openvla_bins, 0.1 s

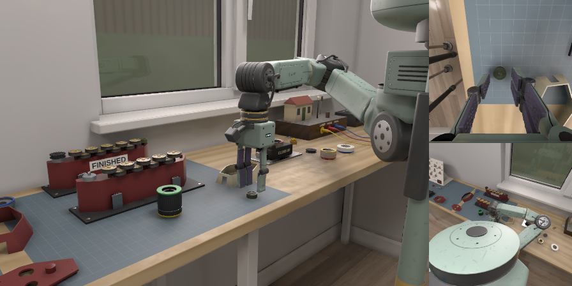R 92 92 853, 1 97 24, -68 -17 72, 39. Base. Camera 1113, 0 -97 -24

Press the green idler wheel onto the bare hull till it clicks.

127 129 127 128 128 128 84 128 128 128
